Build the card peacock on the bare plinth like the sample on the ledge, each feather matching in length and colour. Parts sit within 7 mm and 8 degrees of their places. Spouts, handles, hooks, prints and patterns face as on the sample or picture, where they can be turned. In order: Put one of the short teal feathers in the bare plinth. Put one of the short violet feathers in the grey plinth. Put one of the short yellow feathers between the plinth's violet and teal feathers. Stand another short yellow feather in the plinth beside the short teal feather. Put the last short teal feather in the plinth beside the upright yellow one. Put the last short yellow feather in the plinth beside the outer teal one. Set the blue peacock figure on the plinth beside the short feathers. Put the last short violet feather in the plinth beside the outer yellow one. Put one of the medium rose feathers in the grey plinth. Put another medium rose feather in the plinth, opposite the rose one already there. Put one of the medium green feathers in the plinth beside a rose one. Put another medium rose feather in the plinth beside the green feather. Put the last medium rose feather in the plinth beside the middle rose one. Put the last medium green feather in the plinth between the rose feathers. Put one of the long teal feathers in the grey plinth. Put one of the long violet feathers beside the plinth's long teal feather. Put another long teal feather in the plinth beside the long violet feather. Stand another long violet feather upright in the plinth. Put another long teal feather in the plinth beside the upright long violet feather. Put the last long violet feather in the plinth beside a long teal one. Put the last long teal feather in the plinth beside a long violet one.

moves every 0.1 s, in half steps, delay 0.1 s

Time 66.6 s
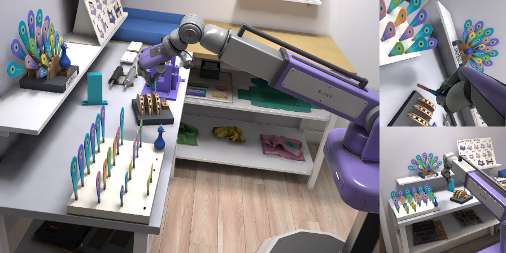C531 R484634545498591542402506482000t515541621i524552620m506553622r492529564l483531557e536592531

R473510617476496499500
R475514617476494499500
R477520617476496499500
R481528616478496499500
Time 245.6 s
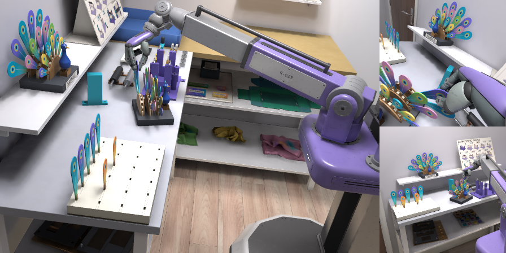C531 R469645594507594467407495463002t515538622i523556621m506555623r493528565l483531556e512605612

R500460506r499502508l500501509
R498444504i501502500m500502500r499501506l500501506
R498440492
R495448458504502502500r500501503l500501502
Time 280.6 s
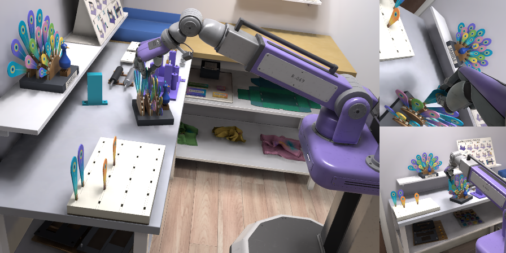C531 R480632551489592537404500474000t515541622i524553621m505554623r492529564l483531556e536592543

R500508504500502500500
R500508506
R500508504
R500508506498502500500
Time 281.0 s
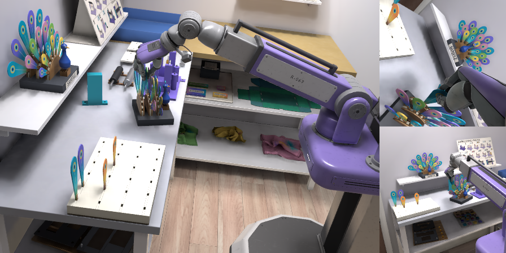C531 R480634552490592537403500475000t515541622i524553621m505554623r492529564l483531556e535594543

R500508506
R500506504
hold
R502498502
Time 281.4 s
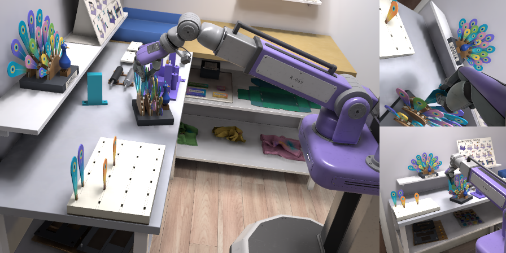C531 R480635552491593536403500476000t515541622i524553621m505554623r492529564l483531556e535595544

R502498502
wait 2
Rt501515493i498493497r500500499
hold
Rt501511495i498494498m500495497l500500501
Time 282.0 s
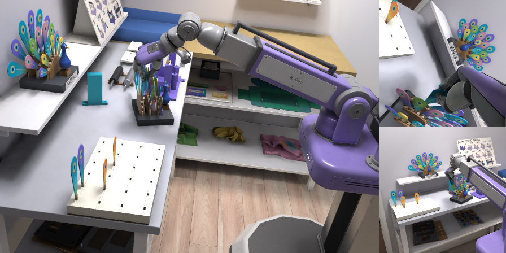C531 R480635552491593536403500476000t514541622i524553621m505554623r492529564l483531556e535595544

R502500500t501504498i499498499m500498499l500500501
Rt501500500i500500501m500501500r499500500l501500500
R502500498t500499500i500501500l501500500
Rm500501500
R502500498t500499500i500501500m500501500
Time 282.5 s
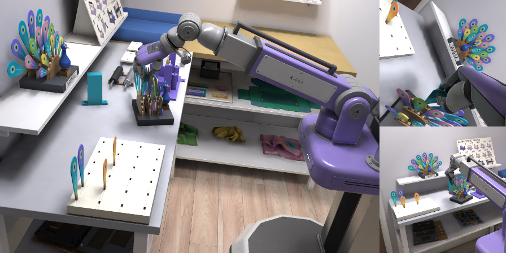C531 R480636552490593536403500476000t515539622i524554621m505555623r492529564l483531556e535595544

Rt500497500i500503501m500503500
Rt500493500i500508502m500507500r500500503l500500503
R502496498r500501506l500500508
R504480496t500496500l500500507
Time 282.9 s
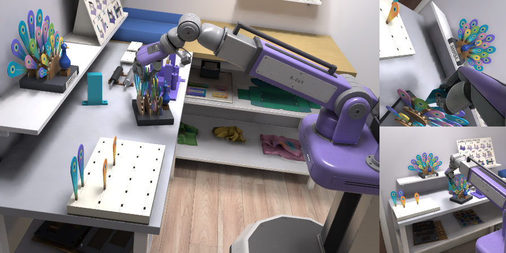C531 R480636551491593536403500476010t514535622i524560622m505560623r492529566l483530557e535595543

R504462492m501502500l500501509
R502446488r500501503
R499442476r500501503l500501505
R489452450496502500500r500501503l500502505
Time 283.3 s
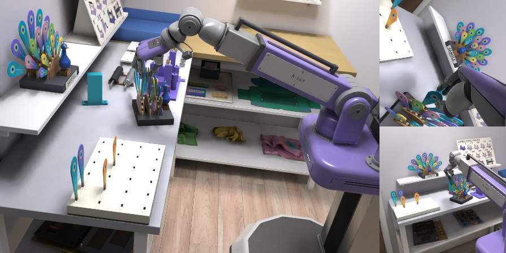C531 R480628549490593536403500476015t514532622i524563623m506563623r492530573l482531566e535588541

R480470421490504498500r499501503l501501502
R471486403484506498500l501501502
R467496395480506497500r500500502l501501502
R465504395478508499500
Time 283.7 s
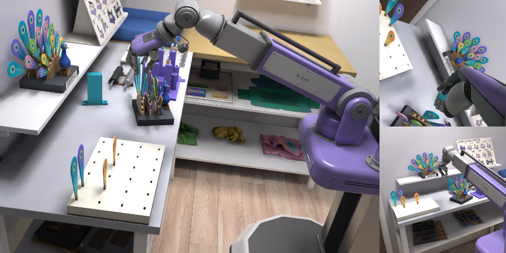C531 R477623535492595531402499478016t514532622i524563623m506563623r491531576l482532569e530584532

R467508397476508499500r500500501
R467510395476508497500
R467510397476508497500
R467508397476508499500
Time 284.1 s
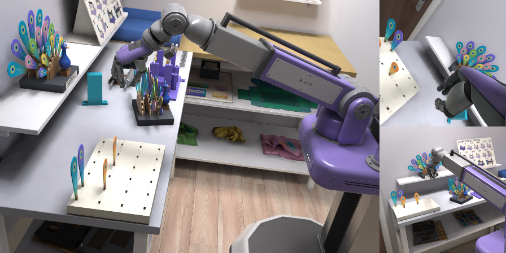C531 R469625513495599517401498484016t514532622i524563623m506563623r491532578l482532570e522584518

R467508397476508499500
R465510395476506499500
R465510397476508497500
R467508399476508497500
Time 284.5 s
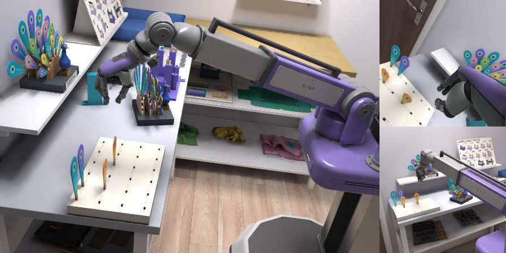C531 R462627491497600501401497490016t514532622i524563623m506563623r491532578l482532571e514585504

R469508399478508499500
R469512403480506499500
R471516405482506500500
R476520423486504500500
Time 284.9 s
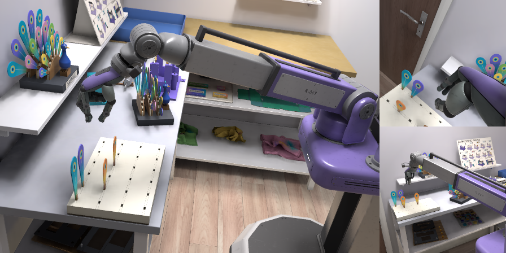C531 R455629469498599486400498496016t514532622i524563623m506563623r491532578l482532571e506588490

R483522446492502500500
R491520468
R496516486
R500508498
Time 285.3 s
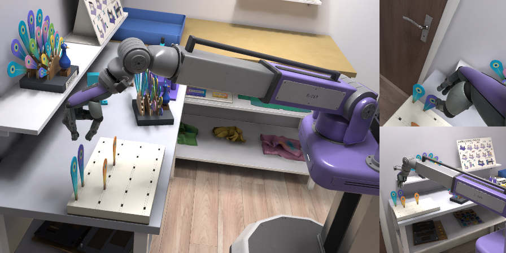C531 R451635456499598480400499498016t514532622i524563623m506563623r491532578l482532571e501593480

hold
hold
R502510502
R502524502t501502500i500497499m500498500
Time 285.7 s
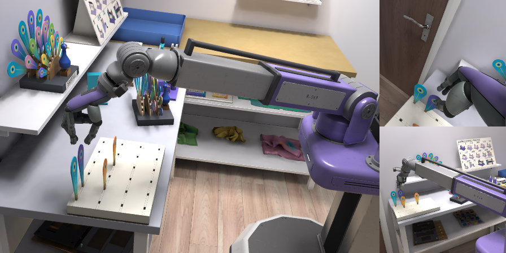C531 R450636455499598480400498498016t514532622i524563623m506563623r491532578l482532571e501593480

R504538502t501505500i500494499m500495500
R504544502i500496499
R502538502498500502500t500505500i500499500m500495500
R502522502t500504500i500499500m500495500
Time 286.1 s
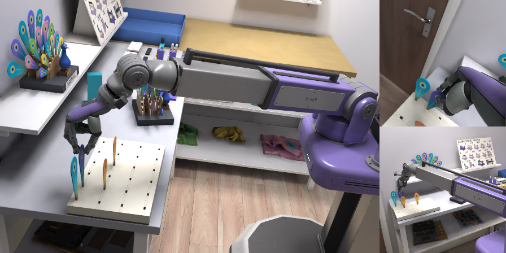C531 R451645455499598480400498498006t515537622i524558622m506558623r491532578l482532571e502601480

R502508502t500504500i500496499m500495500
R502502502t500504500i500495499m500495500
Rt500505500i500495499
Rt500505498i499498500m500498499l501500500
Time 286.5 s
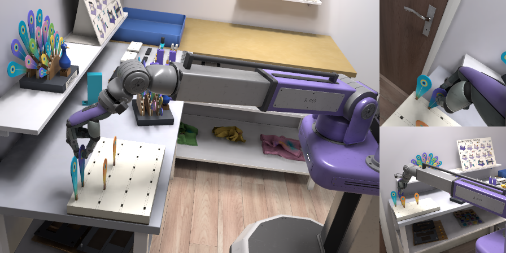C531 R451646455498598479400498498000t515539623i524555621m507553623r491532578l482532571e502603480

Rt501511495i498496499m499496497r500499496l501499497
Rt502516492i498494498m499493496l502499496
Rt502514493r500499496
Rt502514494i499493498r500499496l502499496
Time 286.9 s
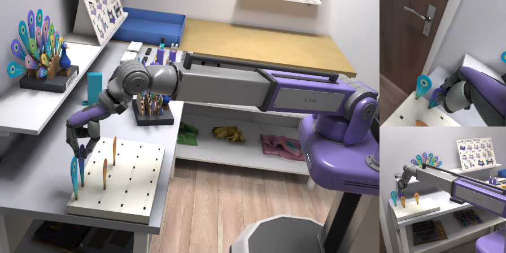C531 R451646455498598479400498498000t515541622i524555621m506553623r492531575l483531567e502603480

Rm499492496r500499496l501499496
R502494502t501514494r500499496
R502492502r500499496l501500496
R502484502r500499496l501500496
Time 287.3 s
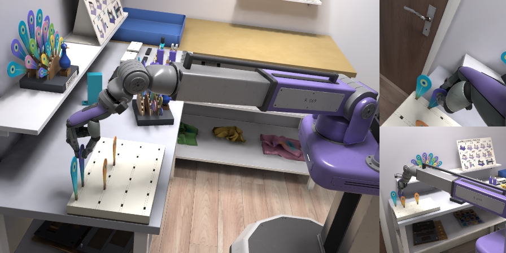C531 R451646455498598479400498498000t515541622i524554621m506553623r492530571l483530563e502603480

R502470502
R504454504r500499496l501500497
R506440508502500500500
R513436526506498500500r500500496
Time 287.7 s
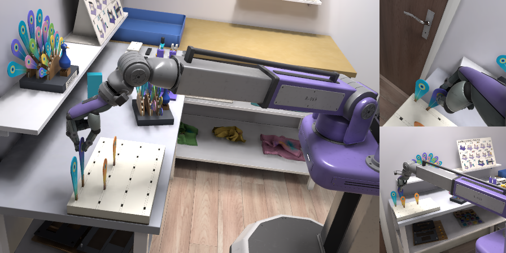C531 R451640456498598479400498498000t515541622i524554621m506553623r492529567l483530559e502598481

R525440553514496500500
R538454579522494503500
R548472591528490503500
R551486599532488503500
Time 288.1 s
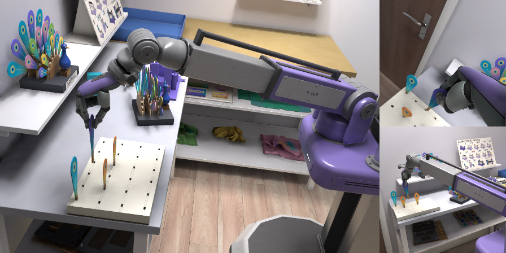C531 R457629470497600493400497493000t515541622i524554621m506553623r492529565l483530557e509587489

R549494601534488503500
R551502601534490503500
R551508601534490503500
R551512601534490503500
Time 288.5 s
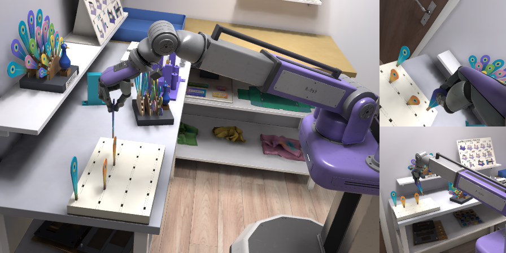C531 R467629491495599516401497485000t515541622i524554621m506553623r492529565l483530557e520588499

R551512601534488503500
R551512603534488503500
R549512601534490503500
R547516599534490505500
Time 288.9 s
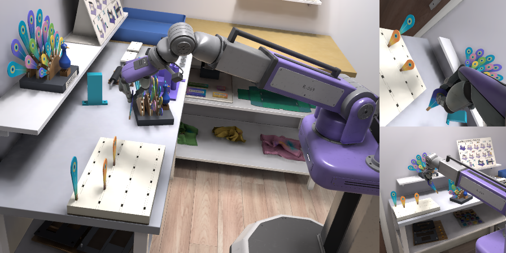C531 R476631510491593535403499477000t515541622i524554621m506553623r492529565l483530557e529591508

R545520601530490503500
R538522589522494503500
R524522575514496500500
R511520550
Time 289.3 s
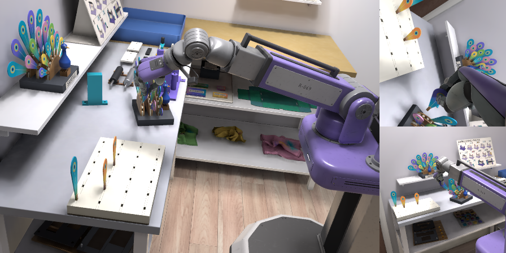C531 R484636529486585550404501472000t515541622i524554621m506553623r492529565l483530557e540597519

R503516530502500500500
R500510516
R500504506
hold
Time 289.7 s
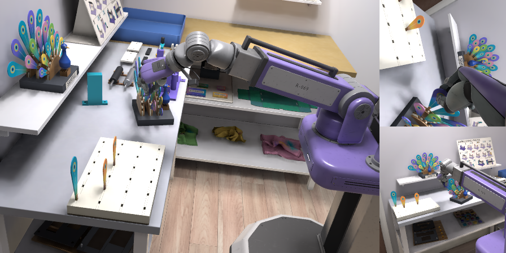C531 R485639535486584552404502471000t515541622i524554621m506553623r492529565l483530557e541600524

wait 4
R500500500
hold
hold
R502498502
hold
hold
R500502504
R498506506
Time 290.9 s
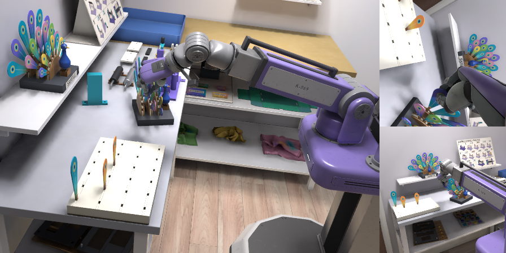C531 R484639534486584552404502471000t515541622i524554621m506553623r492529565l483530557e541601524

R498508508
R498508510
R500506510
R500506510
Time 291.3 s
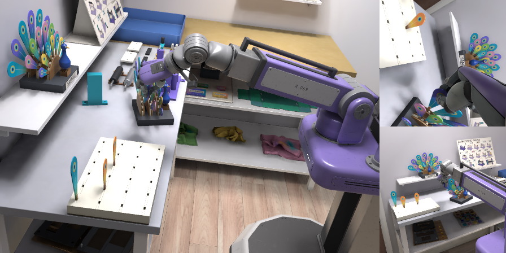C531 R484641536486584552404502471000t515541622i524554621m506553623r492529565l483530557e540603525

R500506510
R500506510
R500506508500498500500
R500506508
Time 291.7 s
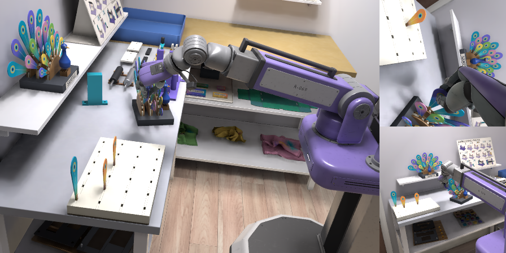C531 R483642537486584552404502471000t515541622i524554621m506553623r492529565l483530557e540603526

R500506510
R500506510500500498500
R500506508
R500506508
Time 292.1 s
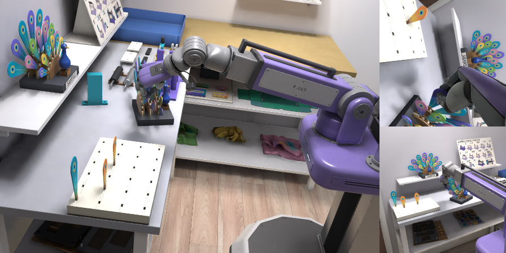C531 R483644539486584552404502471000t515541622i524554621m506553623r492529565l483530557e540605528

R500504508
hold
R502498502
hold
hold
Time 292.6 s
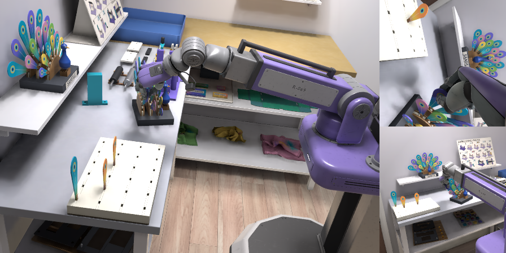C531 R483645539486584552404503471000t515541622i524554621m506553623r492529565l483530557e540605528

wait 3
Rt501510496i499496499m500495498l500501500
R500500500t500502499i500499499m500499499r500500499l500501500
Rt500499500i500501500m500501500r500500501l500500501
R502502500r500500501l500499500
R502502500t500499500i500501500m500501500
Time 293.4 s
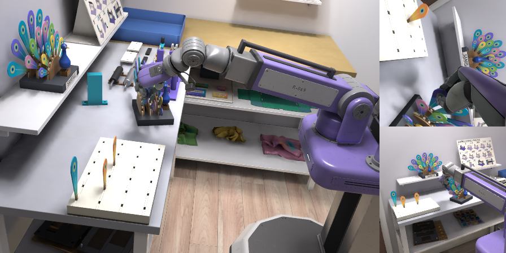C531 R483645539487584552404503471000t515539622i524554621m506554623r492529565l483531557e539605528

Ri500501501m500501500r500500499
R502500500t500497500i500504501m500504500
R502496498t500493500i500508502m500508500r500500503l501500504
R504482494t500494500l500501508
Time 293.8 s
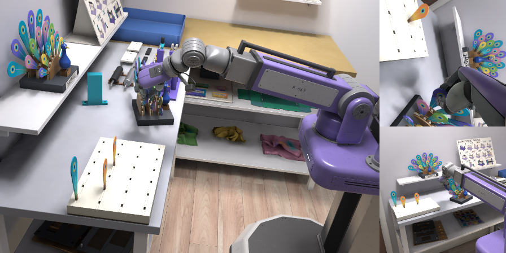C531 R483645539487584552404503471003t515538622i524556622m506555623r492529565l483530557e540606528

R504462490i500504501r499502509
R502446482t500499500
R499440470498500500500r499502506l500502507
R489448446492502500500
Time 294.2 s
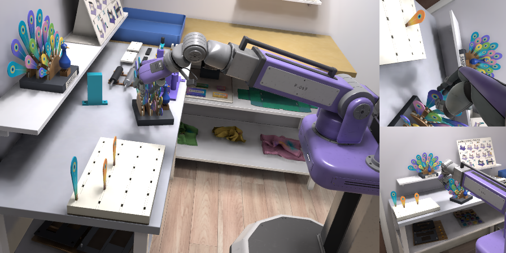C531 R483637536486584552404503471015t515532622i524563623m506562623r492530574l482531565e539598525

R476460421484504500500r500501503l500501502
R467476403476508497500l500501502
R461486397470510497500l500501502
R461492399468510497500
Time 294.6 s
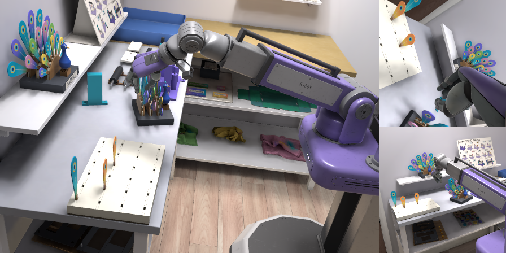C531 R478631519489590542403501474015t515532622i524563623m506562623r491531578l482532569e531591513

R461494397466508497500
R463496399466508497500l500500501
R463496399464510497500
R461496399464510497500
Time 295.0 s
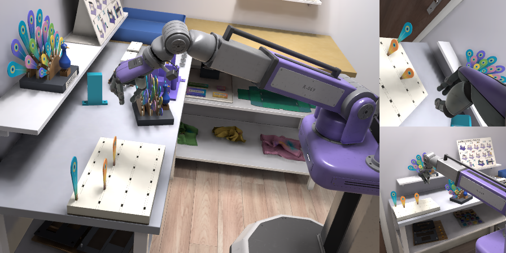C531 R470630497494598521402498481015t515532622i524563623m506562623r492532578l482533570e521589502

R461496399466510497500
R461498399466510497500
R463498401466510499500
R461498401464510499500
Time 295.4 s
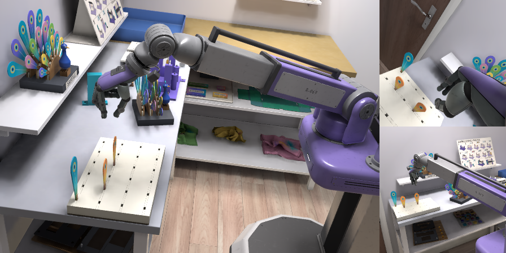C531 R463630478497600501401497488015t515532622i524563623m506562623r492532578l482532570e514588493

R463498399466508499500
R463502401468508497500
R465506405472508497500
R470512423480506499500
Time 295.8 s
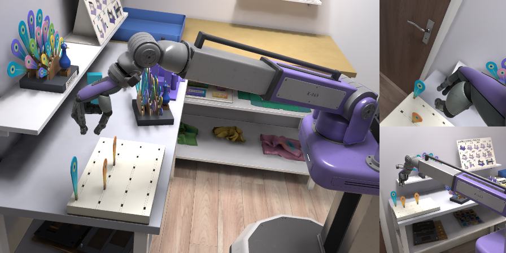C531 R455630456498598478400497495015t515532622i524563623m506562623r492532578l482532570e506589482

R480516443488502502500
R489518468
R496514488
R500506498
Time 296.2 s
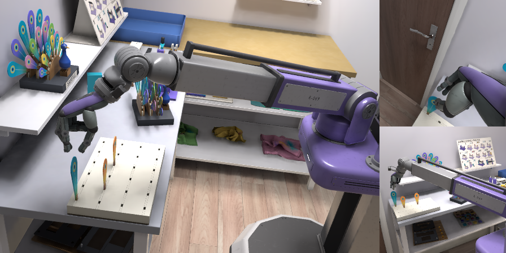C531 R450634443498595469400497498015t515532622i524563623m506562623r492532578l482532570e501594473

hold
R502498502
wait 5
R504496502
hold
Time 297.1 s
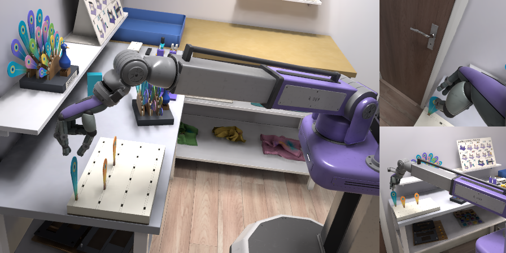C531 R449635442498595469400497498015t515532622i524563623m506562623r492532578l482532570e501595473

R502496502
hold
hold
R502510502
R502524502t500502500i500497499m501499500
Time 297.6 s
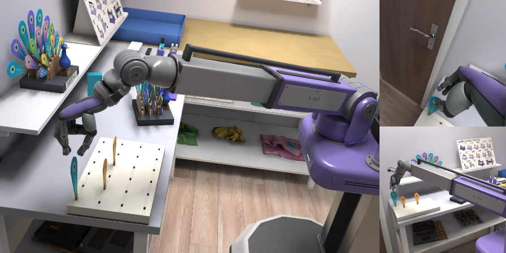C531 R449636442497595469400497498015t515532622i524563623m506562623r492532578l482532570e501595473

R502540502t500505500i500494499m501495500
R502546502i500496499
R502538502t500505500i500499500m500495500
R502524502t500504500i500499500m500495500
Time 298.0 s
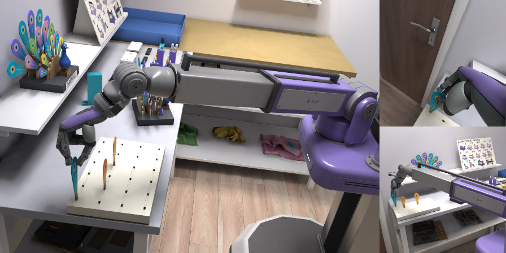C531 R449643442498595469400497498007t515537622i524558622m507558623r492532578l482532570e501601473

R502510502t500504500i500495499m500495500
Rt500504500m500495500
Ri499495499
Rt501506498i499498500m499498499r500500499
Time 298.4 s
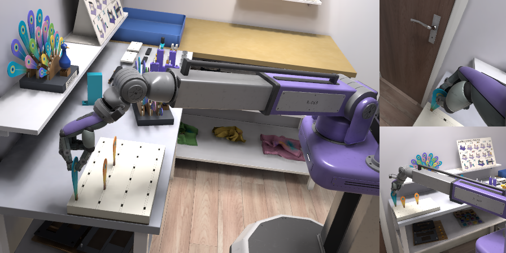C531 R450646442497595469400497498000t515539623i525555621m507553623r492532578l482532570e501604473

Rt501512494i498497499m499496497r500499496l501499497
Rt502516492i498495498m499494496l501499496
Rt502514493i498494498m499493496r500499496l502499496
Ri499492497m499492496r500499496l502499496
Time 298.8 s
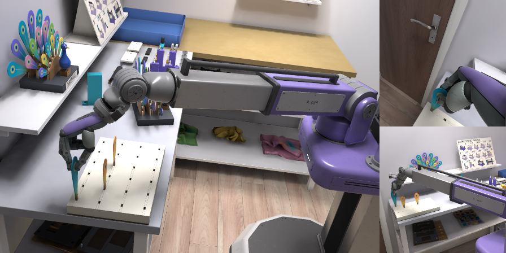C531 R450646442498595469400497498000t515542621i523555621m506553623r492531575l482532567e501604473

Rr500499496l501500496
R502496502i499493498r500499496l501499496
R502494502500502498500r500499496l501499496
R502484502r500499496l501500496
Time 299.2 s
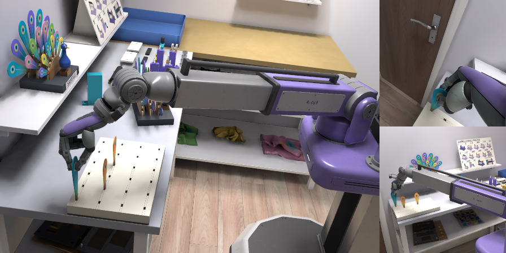C531 R450646442498595469400497498000t515541621i524554621m506553622r492530571l484531562e501604473

R502468502500500500500
R502452502m500493497r500499496
R502438504502500500500t501514494i499495498r500500496l500500498
R504424510508498500500
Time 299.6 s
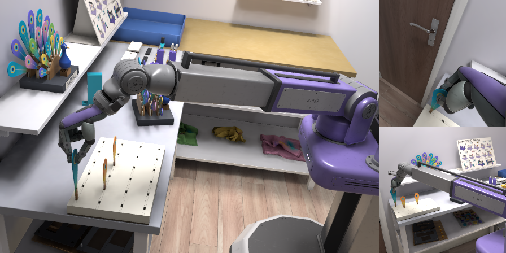C531 R450639442498595469400497498000t515541621i524554621m506553622r492529568l484531558e501599473

R509410522516496502500r500500496
R515420542524494505500
R520450567532494505500
R524490583536492503500
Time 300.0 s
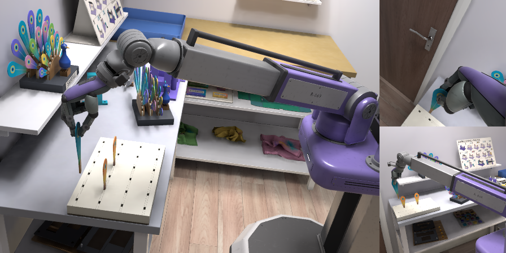C531 R452624451497599485400496494000t515541621i524554621m506553623r492528565l484531556e503583475

R526518591538492503500
R530534591538492503500
R534540587538492503500
R540540585540492505500
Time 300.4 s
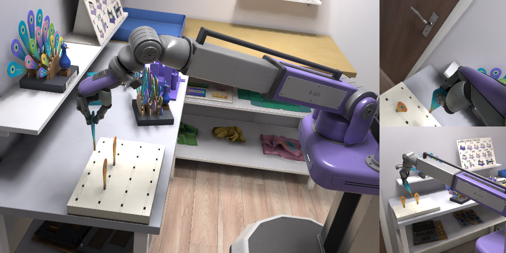C531 R457629470494599510401496487000t515541621i524554621m506553623r492528565l484531556e509587482

R544540585540492505500
R550540585540492505500
R552538583540492503500
R554536579540492503500
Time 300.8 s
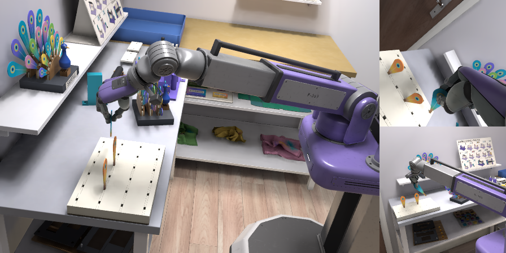C531 R466637487490593536402497481000t515541621i524554621m506553623r492528565l484531556e521596488

R558536580540492503500
R560536580538492503500
R560534580538492505500
R558536582538494505500
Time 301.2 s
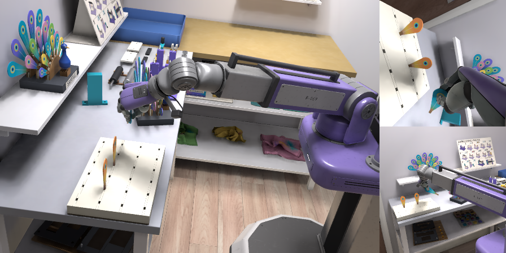C531 R476644502485581557403500475000t515541621i524554621m506553623r492528565l484531556e531604493

R556536582534494503500
R546536579526496501500
R530528567514498500500
R515520550
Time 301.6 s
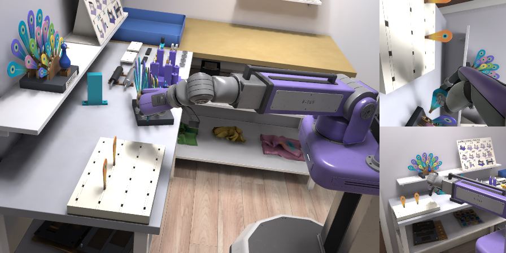C531 R486651519481567572404503471000t515541621i524554621m506553623r492528565l484531556e544615502

R503512532502500500500m499492496
R500508518
R500502508
hold
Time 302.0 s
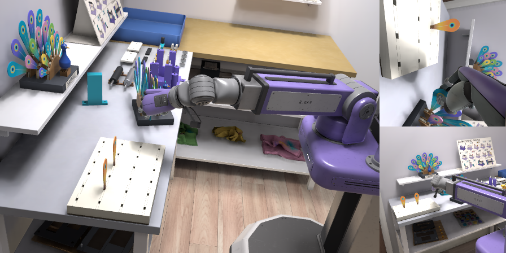C531 R487653524481566573404504471000t514541621i524554621m506553623r492528565l484531556e546619507

hold
R500500504
R496502506
R494504508
R494502508
